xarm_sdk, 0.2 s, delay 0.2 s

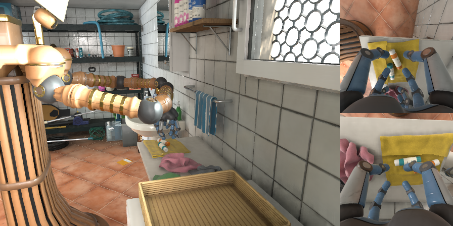R 669 -62 112, -1 1 -100, 73 68 0, 60, tips 0 -40 179, 40 0 179, 0 40 179, -40 0 179. L 684 109 122, 0 0 -100, 71 70 0, 60, tips 0 40 179, 40 0 179, 0 -40 179, -40 0 179. Base. Camera 264 -1393 611, 29 92 -25, 95 -31 -1
right.set_servo_cartesian([669.3, -62.2, 112.0, -180.0, -0.4, 133.2])
right.set_gripper_position(263)
right.move_thumb(0.0, -39.7, 179.2)
right.move_index(40.2, 0.2, 179.2)
right.move_middle(-0.2, 40.3, 179.1)
right.move_ring(-40.0, 0.1, 178.7)
left.set_servo_cartesian([684.2, 109.3, 122.2, -179.9, -0.2, 134.6])
left.set_gripper_position(263)
left.move_thumb(0.0, 40.2, 178.6)
left.move_index(40.1, 0.2, 179.0)
left.move_middle(0.2, -39.9, 179.1)
left.move_ring(-39.8, -0.1, 178.5)
base.move(0.0, 0.0, 0.0)

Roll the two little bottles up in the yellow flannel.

right.set_servo_cartesian([658.1, -27.4, 84.1, -180.1, -0.2, 138.6])
right.move_thumb(0.0, -39.4, 178.4)
right.move_index(40.1, 0.1, 179.2)
right.move_middle(-0.2, 40.1, 179.2)
right.move_ring(-40.7, 0.1, 178.5)
left.set_servo_cartesian([684.9, 124.6, 122.1, -179.8, -0.2, 142.8])
left.move_thumb(0.0, 40.3, 178.8)
left.move_index(40.0, 0.3, 179.0)
left.move_middle(0.1, -40.3, 179.0)
left.move_ring(-40.0, -0.1, 178.3)
